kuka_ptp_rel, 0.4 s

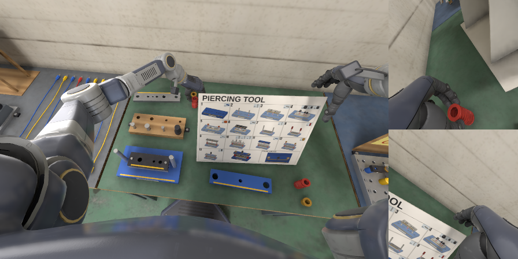R joints 70 63 -54 120 59 -101 27, 432 -301 326, 0 0 -100, 100 0 0, 96, tips 15 -12 123, 21 106 124, 4 106 125, -13 107 122, -28 104 102. L joints 21 63 -84 44 101 -55 -66, 598 75 56, 0 0 -100, -26 97 0, 23, tips 16 -26 124, 24 -65 125, 6 -64 126, -10 -40 63, -21 -39 57. Torso joints 712. Base. Head 8 62. Camera 98 8 694, 46 7 -88, 14 -99 0

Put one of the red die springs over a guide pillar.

R: PTP_REL {A1 -0.06, A2 0.14, A3 0.14, A4 0.00, A5 0.14, A6 -0.10, A7 0.07}
L: PTP_REL {A1 0.79, A2 1.07, A3 -0.90, A4 1.77, A5 0.33, A6 -0.17, A7 1.50}
L: GRIP(7.7)
L: SET_ring({ring_x 0.1, ring_y 0.1, ring_z -2.6})
L: SET_little({little_x -0.1, little_y -0.4, little_z -2.8})
